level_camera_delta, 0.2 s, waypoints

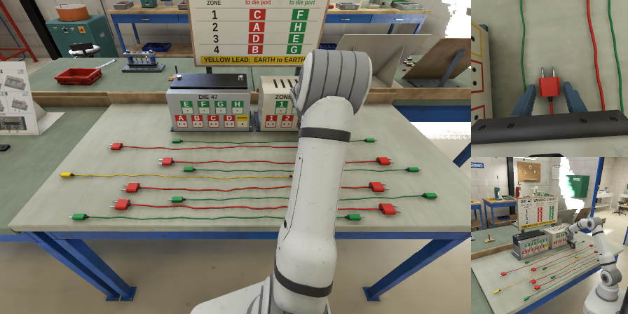R 313 527 649, 42 91 -1, 0 0 -100, 47. Base. Camera 550, 0 68 74, 100 0 0

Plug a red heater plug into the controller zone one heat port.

R501506500
